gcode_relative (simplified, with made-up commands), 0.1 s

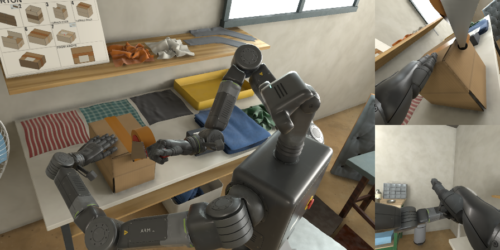R 296 198 1135, -5 86 -51, 61 43 66, 0, tips 67 94 80, 22 41 72, 5 38 69, -12 38 70, -29 52 82. L 597 165 935, 11 -45 -89, -23 86 -46, 30, tips 55 -104 74, 27 -145 96, 4 -154 101, -18 -146 96, -40 -123 85. Base. Camera -155 684 1805, 47 -65 -60, -76 -64 10

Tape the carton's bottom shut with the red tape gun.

T1 G91 G1 X0.8 Y-0.4 Z-1.0
T2 G91 G1 X0.0 Y0.0 Z0.0 A0.0 B0.0 C0.0 S32.7
T2 M100 (thumb) 0.9 1.0 0.8
